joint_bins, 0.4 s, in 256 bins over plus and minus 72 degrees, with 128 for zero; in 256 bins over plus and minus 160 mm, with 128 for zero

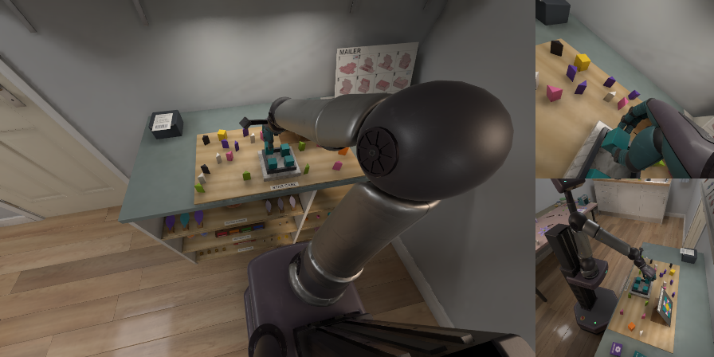R joints 23 7 27 113 -12 24 13, 519 29 926, 0 1 -100, 100 -1 0, 27, tips 16 24 124, 23 66 126, 6 66 126, -10 43 56, -22 41 51. Torso joints 542. Base. Head -12 54. Camera 13 139 1417, 57 -12 -81, -20 -98 0

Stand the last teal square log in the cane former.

127 129 127 127 125 129 129 34 128 128 128 128 128 128 128 128 128 128 128 128 128 128 128 128 128 128 128 128 128
